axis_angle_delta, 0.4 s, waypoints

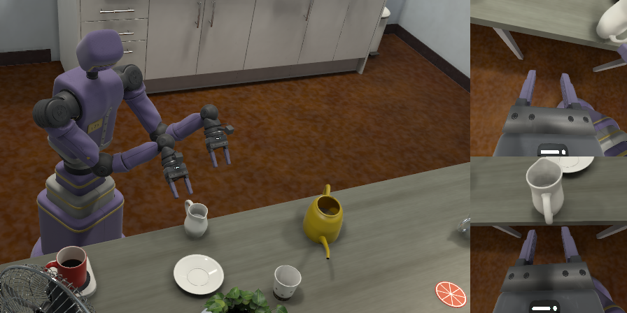R 471 19 81, 78 -33 -53, -39 -92 0, 41. L 479 215 101, 67 -33 -67, -44 -90 0, 41. Camera 1252 -1083 1334, -38 68 -62, 80 58 15

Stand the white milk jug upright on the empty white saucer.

right position: 4.3 -1.8 -3.9
left position: 0.0 0.0 0.0
